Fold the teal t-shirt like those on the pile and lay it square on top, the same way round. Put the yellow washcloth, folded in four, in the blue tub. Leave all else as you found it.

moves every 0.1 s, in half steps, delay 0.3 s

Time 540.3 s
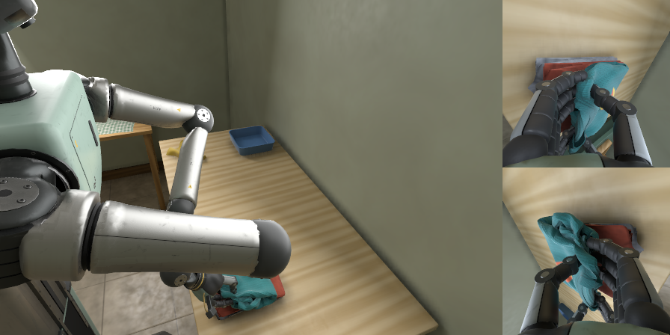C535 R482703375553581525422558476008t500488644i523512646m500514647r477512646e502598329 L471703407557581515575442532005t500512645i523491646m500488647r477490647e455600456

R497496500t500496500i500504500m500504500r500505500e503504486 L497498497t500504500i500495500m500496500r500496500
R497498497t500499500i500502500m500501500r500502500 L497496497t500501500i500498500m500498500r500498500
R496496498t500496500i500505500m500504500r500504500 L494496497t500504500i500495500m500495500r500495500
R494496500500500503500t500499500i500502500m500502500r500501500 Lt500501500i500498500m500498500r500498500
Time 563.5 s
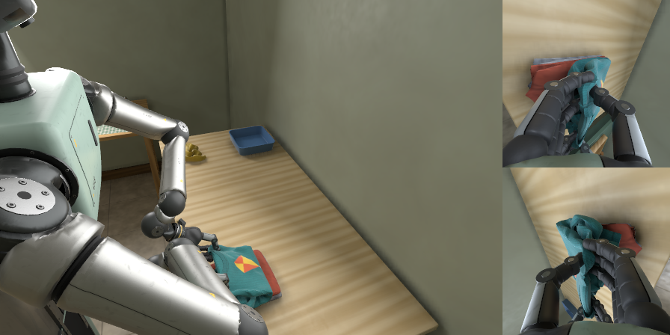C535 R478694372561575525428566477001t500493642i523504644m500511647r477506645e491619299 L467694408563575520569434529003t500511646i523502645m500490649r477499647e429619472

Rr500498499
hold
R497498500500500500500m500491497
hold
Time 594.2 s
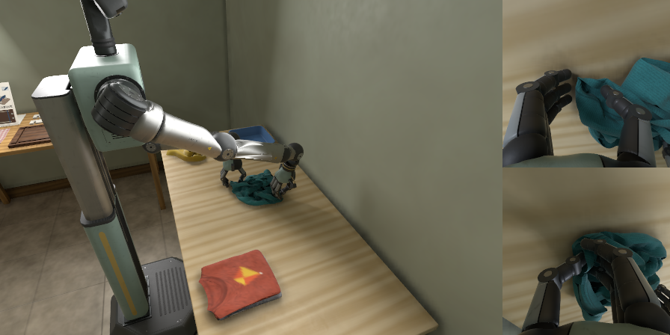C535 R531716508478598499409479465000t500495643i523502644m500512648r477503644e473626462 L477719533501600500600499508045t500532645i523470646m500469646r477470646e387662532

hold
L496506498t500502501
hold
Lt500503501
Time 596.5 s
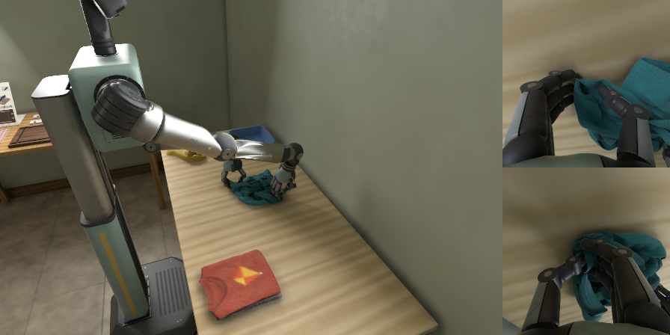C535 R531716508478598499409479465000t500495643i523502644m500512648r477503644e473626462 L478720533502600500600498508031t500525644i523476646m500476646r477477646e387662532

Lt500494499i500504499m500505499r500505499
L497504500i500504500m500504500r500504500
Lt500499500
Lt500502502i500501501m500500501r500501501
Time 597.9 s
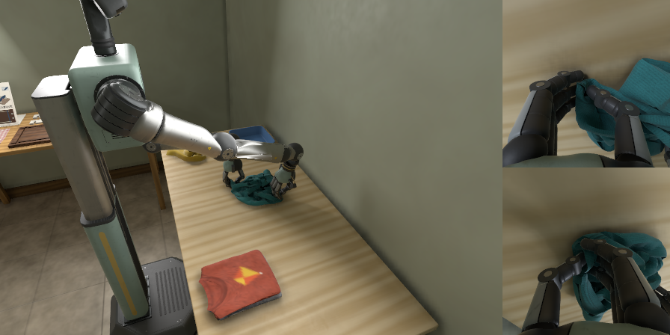C535 R531716508478598499409479465000t500495643i523502644m500512648r477503644e473626462 L477720533501600500600499508003t500509641i523488644m500488644r477488645e388662532

Lt500497499
Lt500497499i500502500m500505499r500502500
L497506500t500496499
hold
Li500501500r500501500
Lt500496499i500501500m500505499r500501500
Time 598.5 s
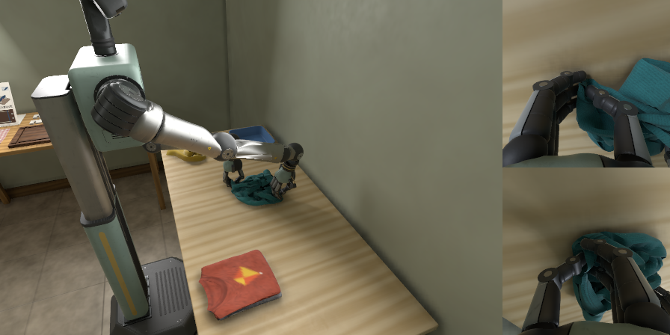C535 R531716508478598499409479465000t500495643i523502644m500512648r477503644e473626462 L477720533501600500600499508001t500507641i523493644m500488645r477493644e388662532

Lm500506499
Li500501500r500501500
L494498500i500501500r500501500
L494484500t500495498r500502500
L490466498501500499500i500501500
L485448498502500496500i500502500m500507498
L479442498502500496500e487500474
L475446496502500496500t500495498r500501500e488500473
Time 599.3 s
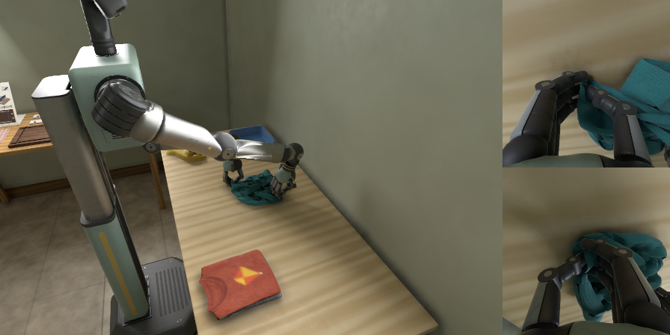C535 R531716508478598499409479465000t500495643i523502644m500512648r477503644e473626462 L477718533501600500600499508000t500507642i523494644m500489646r477494644e387662531

L472452496502500496500
L469456496502502496500t500494498
L463458496503502494500m500508498r500501500
L454460494503500494500i500501500
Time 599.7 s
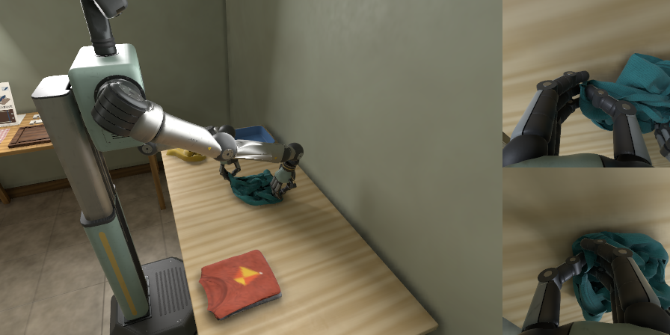C535 R531716508478598499409479465000t500495643i523502644m500512648r477503644e473626462 L472706533504600501600495508000t500507642i523495644m500489646r477495644e382662525

L445466494502500496500r500501500
L441470492502500496500t500493497m500509497r500501500
L441476492503500494500i500501500
L441482492503500494500r500501500
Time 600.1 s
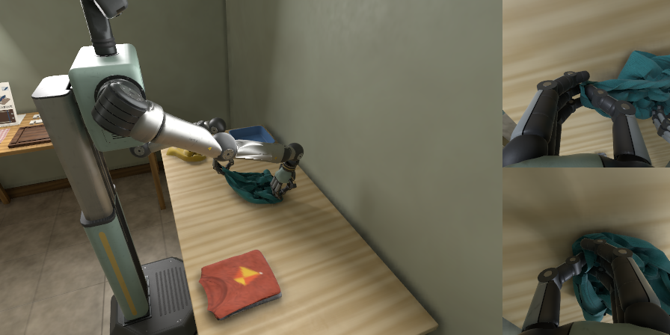C535 R531716508478598499409479465000t500495643i523502644m500512648r477503644e473626462 L464697532509600503599491507000t500506642i523496644m500489647r477496644e372662521

L441492495502500496500
L442498496
L444504495501500499500i500501500
L444508495
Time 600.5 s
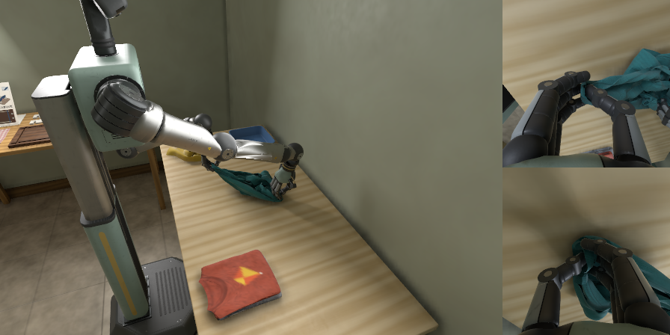C535 R531716508478598499409479465000t500495643i523502644m500512648r477503644e473626462 L451693531513599505599487507000t500506643i523497644m500489647r477497644e358661519

L444514495501500499500r500501500
L442518496
L442522496500500497500t500492497
L448524497m500510497
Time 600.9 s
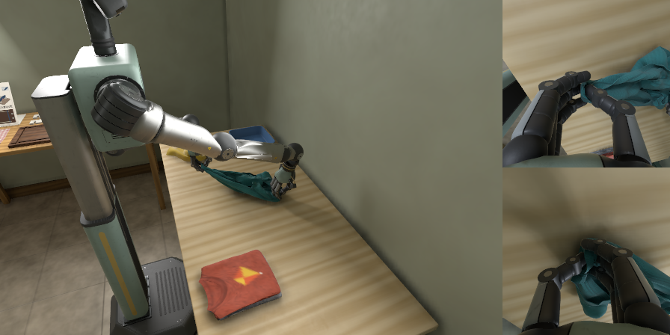C535 R531716508478598499409479465000t500495643i523502644m500512648r477503644e473626462 L440694530514599505599486507000t500506643i523497644m500489647r477497644e345658522

L456522497
L468520497i500501499r500501499
L479514498501500499500t500491496
hold
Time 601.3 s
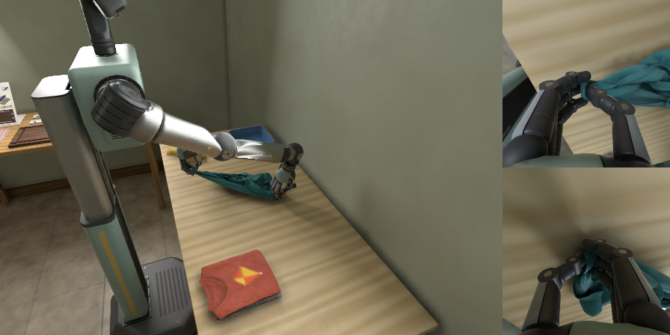C535 R531716508478598499409479465000t500494643i523502644m500513648r477503644e473626462 L428699529515599506599484507000t500506643i523498644m500488647r477498644e332653530

L497500500500500500500
Lm500511496
L497498497
hold
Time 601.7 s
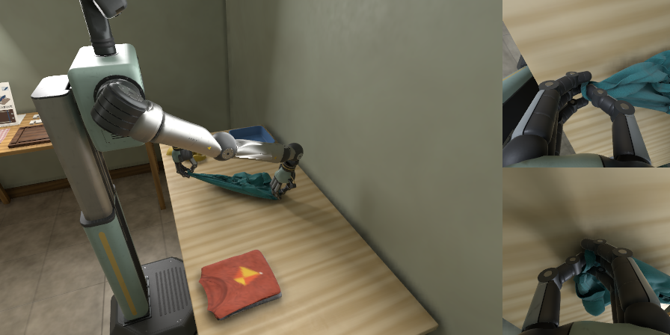C535 R531716508478598499409479465001t500494643i523502644m500513648r477503644e473626462 L425702529516598506598483507000t500507644i523498644m500489648r477498644e329652535

hold
hold
hold
Le499500517
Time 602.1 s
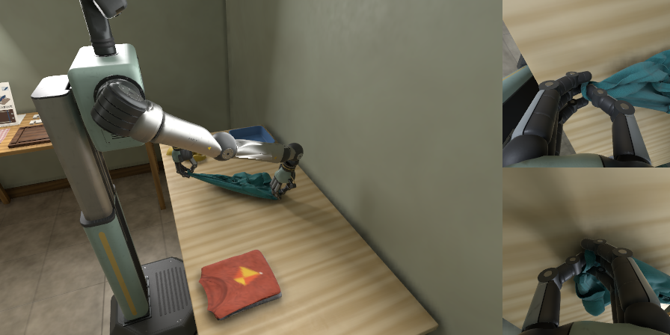C535 R531716508478598499409479465001t500494643i523502644m500513648r477503644e473626462 L425702529516599506598484507000t500507644i523499644m500489648r477498644e329652535

Le497496541
Le499494552
Le502494555
Le505496555
Le508496553
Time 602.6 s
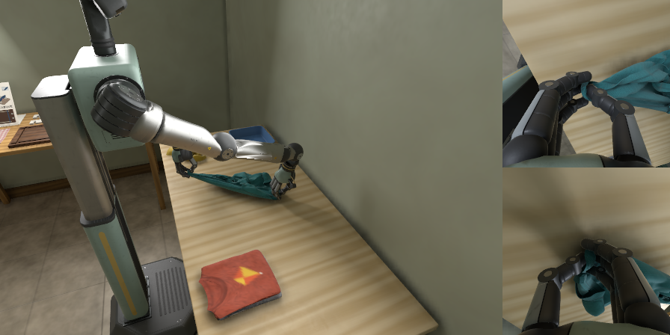C535 R531716508478598499409479465001t500494643i523502644m500513648r477503644e473626462 L425702529516599506598484507000t500507644i523499644m500489648r477498644e329651542

L497498497e512494551
Le515494549
Le519494547
Le521496546
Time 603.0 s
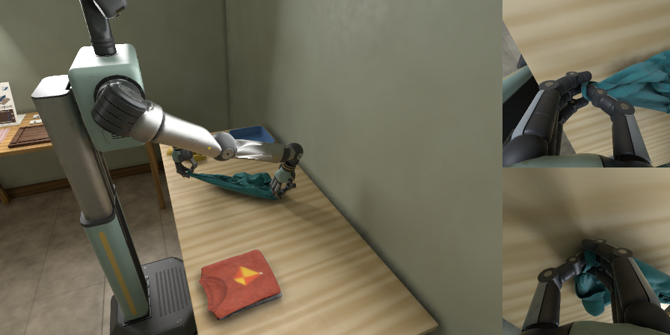C535 R531716508478598499409479465001t500494643i523502644m500513648r477503644e473626462 L425702529516599506598484507000t500507644i523499644m500489648r477498644e330649555

R503490497500502497500 L501494501500498500500e519498532
R507480496502504493500 L508486503500496497500e512502510
R512466495503506489500e477542478 L520476506499492493500e510504505
R514454492505510485500e474544472 L528464510500488489500e515506508
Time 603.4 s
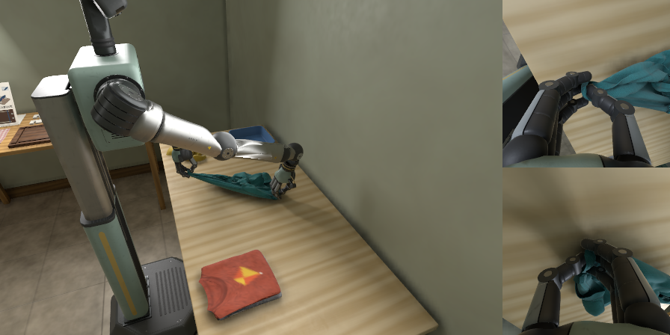C535 R531716508478598499409479465001t500494643i523502644m500513648r477503644e473626462 L425702529516598506598483507000t500507644i523499644m500489648r477498644e334648564

R520446492506512480500 L533458513502486487500
R521442494505514479500 L536456516501484486500
R521442497505514479500 L536458516499484487500
R523444498506514480500 L535456514499484487500
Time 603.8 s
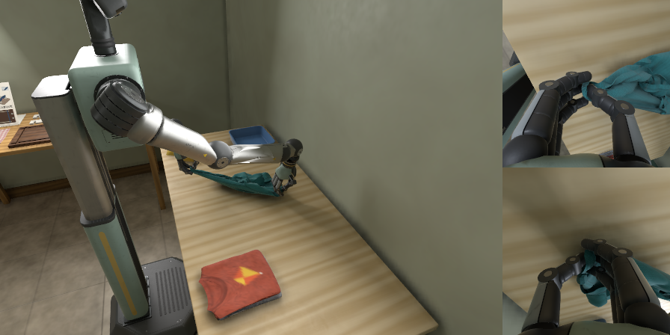C535 R534708507487599503405489470001t500494643i523502644m500513648r477503644e466636457 L430696532522597507596477514000t500507644i523499644m500489648r477498644e337649567

R523446495506512480500 L535456514501484486500
R524444494506512480500 L535456514501484486500
R523446495506514480500 L535458514501484486500r500501500
R524446497506514480500 L535458514502484485500
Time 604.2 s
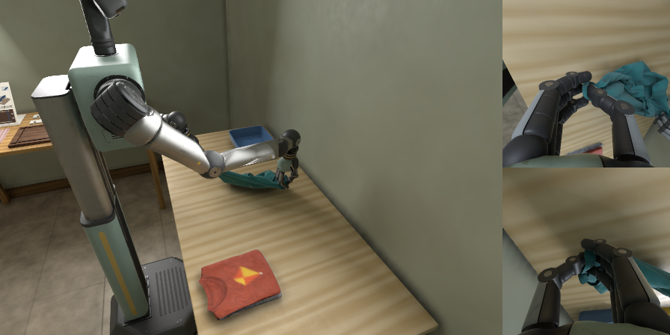C535 R540696507503600508402505480001t500494643i523501644m500513648r477503644e462641454 L438687535530595510591468525000t500507644i523499644m500489648r477498644e342650570

R519456496505510482500 L529464511502486487500
R513470496503506489500 L518476508500490492500e526498519
R509480498502504493500 L511484500500494494500e526492528
R507482499503504494500 L513484493500498494500e552476559
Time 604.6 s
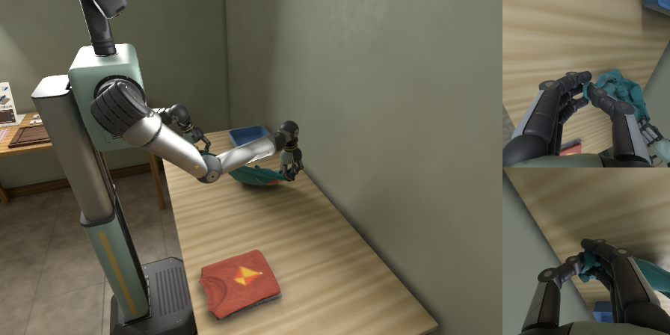C535 R545685507518598511402519490000t500494643i523501644m500513648r477503644e460644451 L446678539539591515584458536000t500507644i523499644m500489648r477498644e350650574

R506484497503504494500 L511486498499498496500e576456588
R506486497502504496500 L510490502499496496500e591442593
R507486499500502494500 L507490502499496496500e597436579
R506484497502502493500 L504488504500494497500e601432568
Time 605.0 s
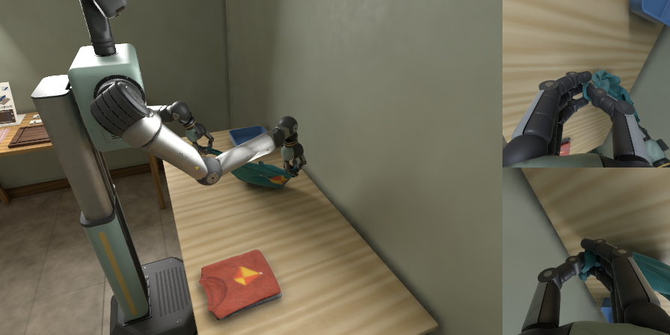C535 R547681506524596513403525494000t500494643i523501644m500512648r477503644e460644450 L450674539543589516580455539000t500507644i523499644m500489648r477498644e361644587

R506482495502504493500 L504488502500494497500e601432551
R507482496503504494500 L506486503500496497500e602432537
R507482496503504494500 L507486505500496497500e594438525
R507484496502504493500 L508486503500494497500e583446513
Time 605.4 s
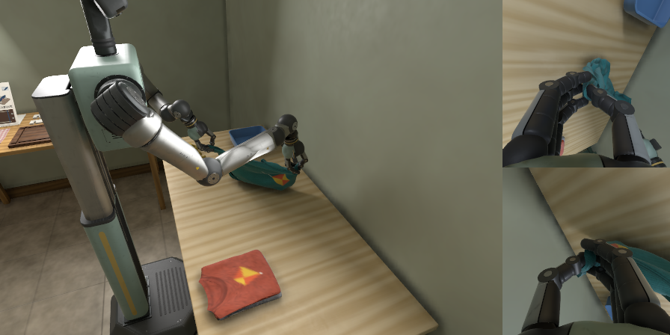C535 R549678507528595513404529496000t500494643i523501644m500512648r477503644e461644449 L452672541545588517577452543000t500507644i523499644m500489648r477498644e382629603

R507482496500504494500 L507486502502494496500e568452505
R507480499503504494500 L507484502502494496500e557458502
R510476499503506492500 L511480503502492496500e572446496
R513472496503508489500 L515474505502490493500e587430491
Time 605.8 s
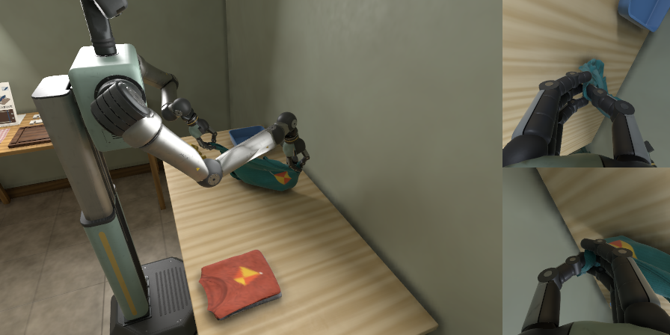C535 R551674506533594513406533499000t500494643i523501644m500513648r477503644e462644448 L454669542547586519574450546000t500507644i523499644m500489648r477498644e399616607

R517466495505508487500 L520472506500490492500e575432490
R520460495505508485500 L524466508500488489500e572430480
R523452495503510483500 L525460509502484487500e569424477
R523448495505512482500 L528454512502482487500e550434481
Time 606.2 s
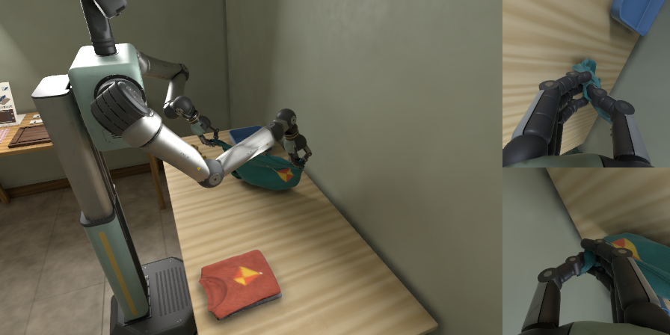C535 R554669506539591513408539505000t500494643i523501644m500512648r477503644e463644446 L458665544550584522568446550000t500507644i523499644m500489648r477498644e415602606

R521446497506512480500 L528452510501482486500e524454491
R520444498506512480500 L527452508501484486500e506472500
R520444498505512482500 L525452509501484486500e491488511
R520444498506512483500 L525450512501484486500e480500513
